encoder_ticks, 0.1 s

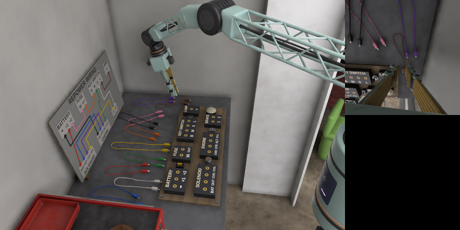R joints 38 81 39 -9 74 -29, 778 -661 95, -29 3 -96, -9 -100 0, 22. Torso joints 332. Base. Camera 483 738 1027, 17 -77 -61, -98 -18 -6
2485,2970,2495,1941,2890,1714,22,332,0,0,2048

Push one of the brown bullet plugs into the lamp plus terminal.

2480,3001,2444,1930,2892,1730,22,332,0,0,2048
